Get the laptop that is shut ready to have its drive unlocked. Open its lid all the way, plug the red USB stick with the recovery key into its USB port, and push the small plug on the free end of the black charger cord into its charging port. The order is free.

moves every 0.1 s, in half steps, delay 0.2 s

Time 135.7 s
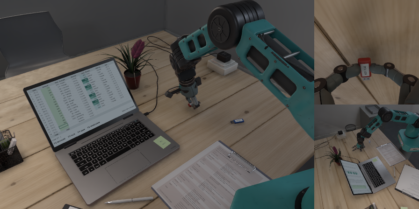C538 R538662454522596517444498583011t500484608i519587607m500510610r481588607

R485498495500440500500
R483500494500438500500
R483500494500440500500
R480500493502440499500
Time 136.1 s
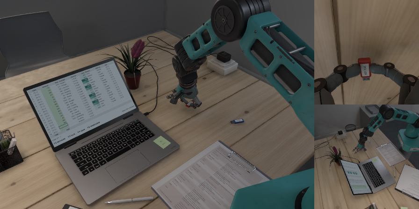C538 R534662453513596524416497554011t500484608i519587607m500510610r481588607

R477500492500438500500
R477500492500438500500
R478500493500440500500
R476500492500440500500
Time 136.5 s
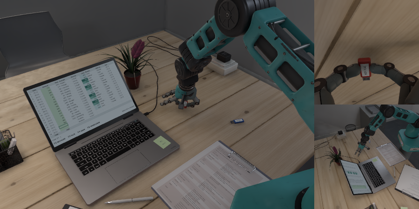C538 R530662452500596527401498510011t500484608i519587607m500510610r481588607

R474500493500438500500
R476502492500438500500
R476502494500440500500
R476502494500440500500
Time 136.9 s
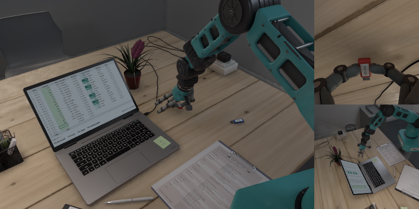C538 R524662450488596525407498465011t500484608i519587607m500510610r481588607

R476502494500438500500
R476502494500438500500
R476502494500440500500
R478504493500440500500
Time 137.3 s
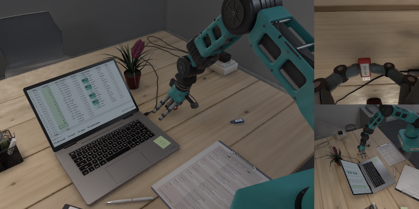C538 R518662448477596515437498422011t500484608i519587607m500510610r481588607

R481504495500438500500
R481502496500438500500
R483502496500440500500
R484504498500438500500
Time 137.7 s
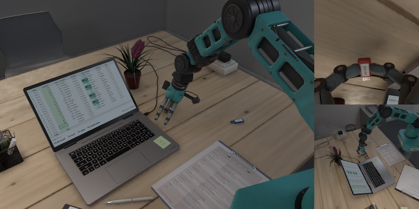C538 R514663447473596505473498404011t500484608i519587607m500510610r481588607

R487504499501438502500
R489506498501440502500
R490506497500440500500
R490506495500444500500
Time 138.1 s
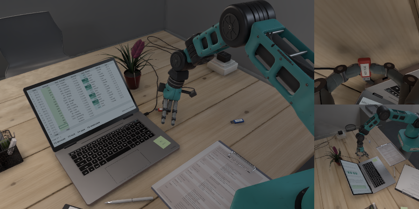C538 R510664446474596491525498403011t500484608i519587607m500510610r481588607

R486508492500456500500
R482510488500470500500
R482510486500484500500
R484508487
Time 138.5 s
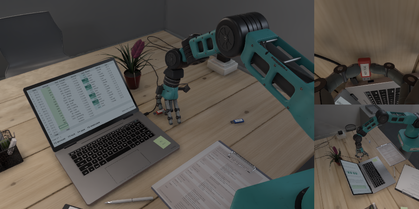C538 R507665444478596482556497417011t500484608i519587607m500510610r481588607

R491504493
hold
hold
hold
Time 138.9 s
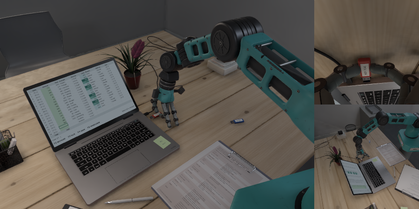C538 R505667442479596482558497418011t500484608i519587607m500510610r481588607

R495502498502500499500
R492502495502498499500
R489502494
R492502495499498498500
hold
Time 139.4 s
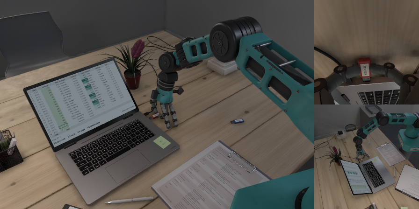C538 R504667442479596483558498419011t500484608i519587607m500510610r481588607

hold
hold
hold
R497498499
R497498497
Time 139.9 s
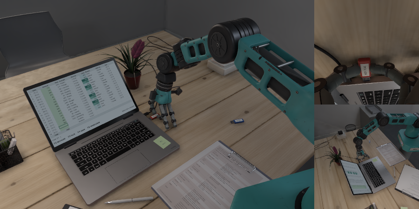C538 R503667441480596482559497419011t500484608i519587607m500510610r481588607

R494500496
R493500494
R491500493
R491500493
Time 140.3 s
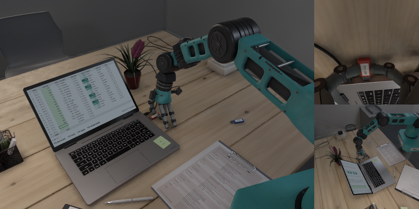C538 R503667441480596482559497419011t500484608i519587607m500510609r481588607

R491500493
hold
hold
R496502495
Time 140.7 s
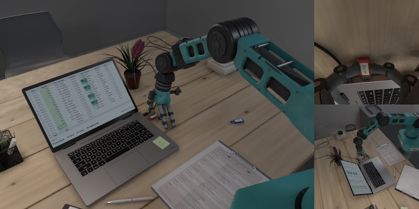C538 R502667440480596482559497419011t500484609i519587607m500510609r481588607

hold
hold
hold
hold
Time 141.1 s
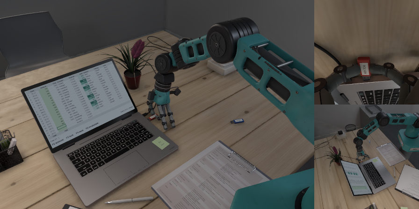C538 R501667440480596482559497419011t500484609i519587607m500510609r481588607

hold
R500500500
R503500503
R506498504
hold
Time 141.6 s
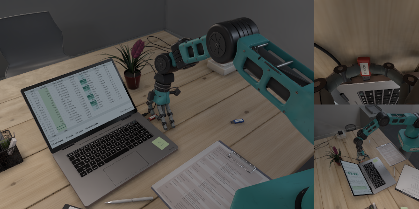C538 R502667440480596482559497419011t500484609i519587607m500510609r481588607

hold
R501500502
hold
hold
R500504500
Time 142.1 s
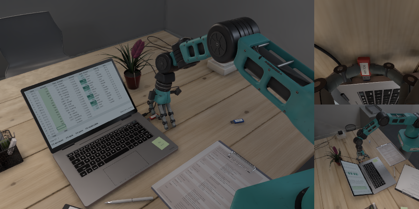C538 R502667441480596482559497419011t500484609i519587607m500510609r481588607

R500506500
R500508500
R500510500
R500510500500500500500
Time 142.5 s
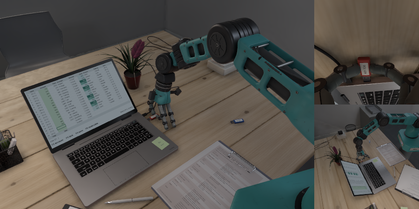C538 R502667441480596482559497419011t500484609i519587607m500510609r481588607

hold
R501506497
R501504497
R501502497
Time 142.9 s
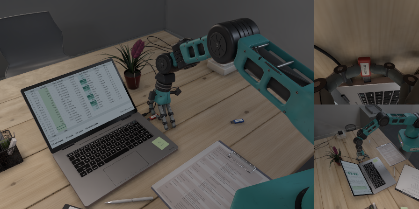C538 R502667441480596483559498419011t500484608i519587607m500511609r481588607

R501500497
R500498500
hold
R500500500
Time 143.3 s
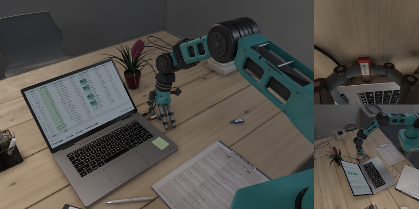C538 R502667440480596482559497419011t500484609i519587607m500510609r481588607

hold
hold
R501502502499498503500
R503502503495498504500
R506504504495498504500
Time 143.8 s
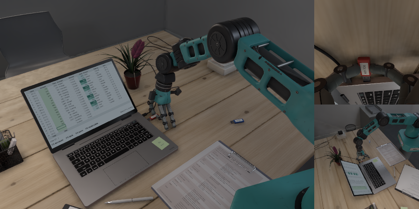C538 R502667441479596482560498420011t500484609i519587607m500510609r481588607

R506506504495498504500
hold
hold
hold
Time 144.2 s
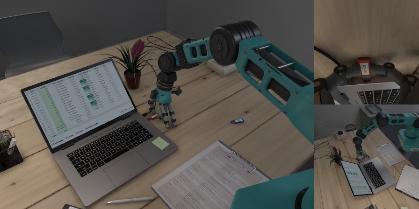C538 R503667441477595479561497420011t500484608i519587607m500510609r481588607

Rt500510494m500485490
Rt500499500m500499500
Rm500500501
Rt500499500m500501500
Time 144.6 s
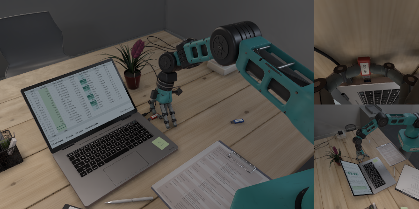C538 R503667441477595479561497421011t500484608i519587607m500510609r481588607

Rt500499500
Rt500498500m500502500
Rt500494500m500506500
Rt500492501i500499501m500510500r500499501
Rt500495500m500508500
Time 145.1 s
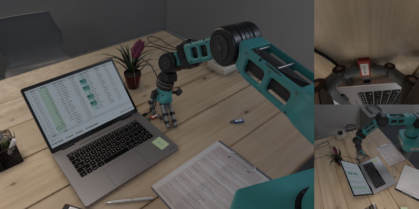C538 R503668441477595478561497420018t500481608i519587607m500514609r481588607

Rt500499500m500504500r500499501
Rt500502500
Rm500499500
Rt500502500
hold
R498500501
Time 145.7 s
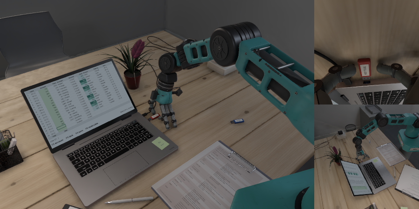C538 R503668441477595478561497421025t500479608i519587608m500519609r481587608

R497500503
hold
hold
hold
Rt500503500m500496500
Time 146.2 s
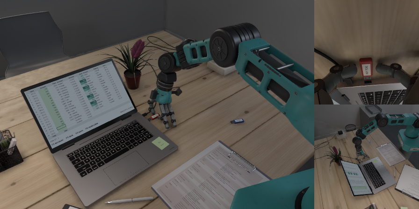C538 R503668442477595478561497421024t500480608i519587608m500519609r481587608

R500502500t500504500m500495500
Rt500504500m500495500
Rt500504500m500495500
Rm500495500
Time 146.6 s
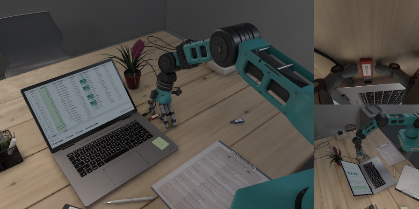C538 R503668442477595478561497421018t500482608i519587608m500515609r481587608

Rt500501500m500497500
Rt500506496i500498502m500489494r500497502
Rt500513492i500495504m500480486r500495504
Rt500518487m500474478r500495504
Rt500517488i500495504m500474479r500495504
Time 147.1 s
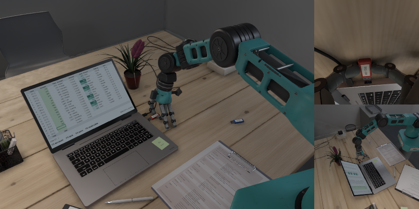C538 R503668442477595478561496421012t500485608i519586609m500511609r481584610

Rt500518488i500495504r500495504
Ri500495504r500495504
Ri500503498r500506496
R500502500i500505495r500509492
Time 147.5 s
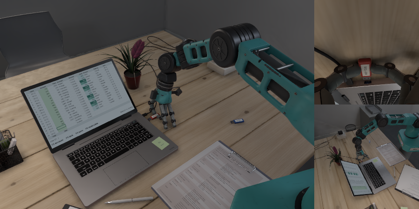C538 R503668442477595478561496421011t500485608i519585610m500511609r481578615

Ri500507493
Ri500504496
Ri500500501r500502498
Ri500497503
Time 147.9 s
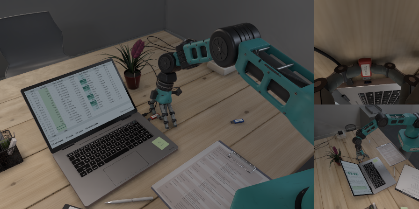C538 R503668442477595478561497421011t500485608i519590604m500511610r481587608

hold
hold
hold
hold
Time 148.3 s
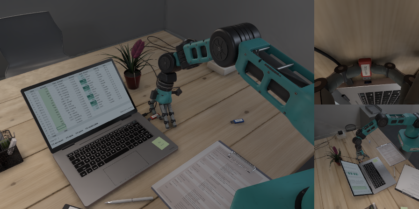C538 R503668442477595478561497421011t500485608i519586609m500511610r481587607

R499500498
R499498496
R497496497
R497496499
hold
R500498500
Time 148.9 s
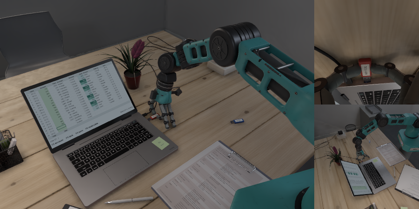C538 R502667441477595478561497421011t500485608i519585609m500511610r481587607

hold
hold
R497500499
R497500497
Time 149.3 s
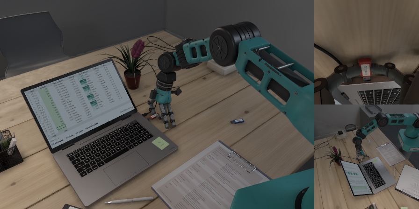C538 R502667441477595478561497421011t500485608i519585610m500511610r481587607

R496500495
R496500495
hold
hold
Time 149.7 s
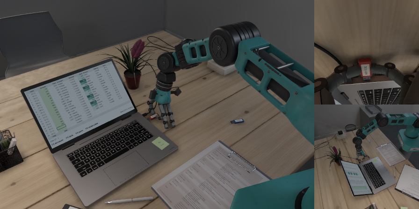C538 R501667440477595478561497421011t500485608i519585610m500511610r481587607

hold
hold
R498500501
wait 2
R497500499
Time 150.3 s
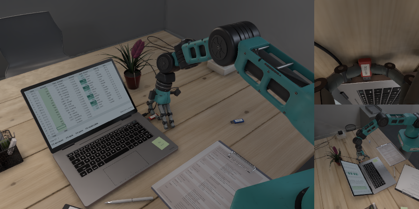C538 R501667440477595478561497421011t500485608i519585610m500511610r481587607

hold
R499500498
R497500497
hold
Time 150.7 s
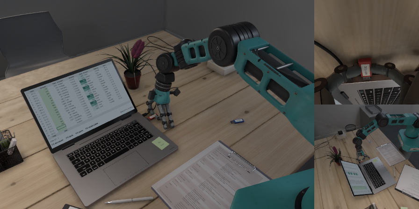C538 R501667440477595479560497420011t500485608i519585609m500511610r481587607

hold
R499500498
hold
R500500500
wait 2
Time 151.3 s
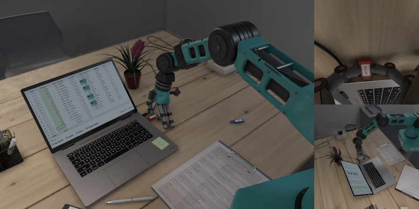C538 R501667440477595478561497421011t500485608i519585609m500511610r481587607

R500500500
R497500499
hold
R497500497
R497500497
R497500497
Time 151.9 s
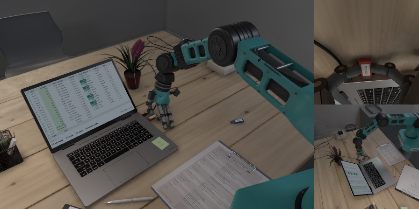C538 R500667439477595478561497421011t500485608i519586609m500511610r481587607

R497500497
hold
hold
Rt500514491i500501499m500479485
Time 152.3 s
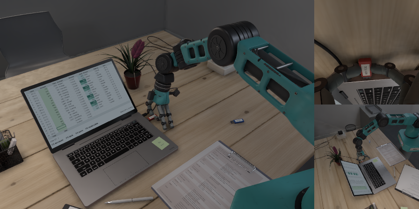C538 R500667439477595479560497420011t500485608i519586609m500511610r481587607

Rt500505497m500492496
Rt500499500i500501500m500499500
Rm500501500
Rt500499500
Rt500499500i500499501m500501500
Rt500497500i500498502m500503500
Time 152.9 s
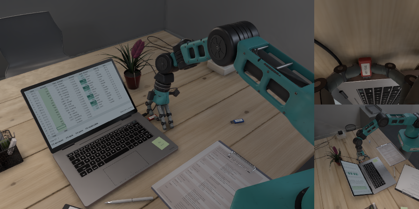C538 R500667439477595478561497420014t500484608i519586609m500513610r481587607

Rt500494500i500499501m500506499
Rt500496500i500501499m500505499r500499501
Rt500499499m500503499
R500500500
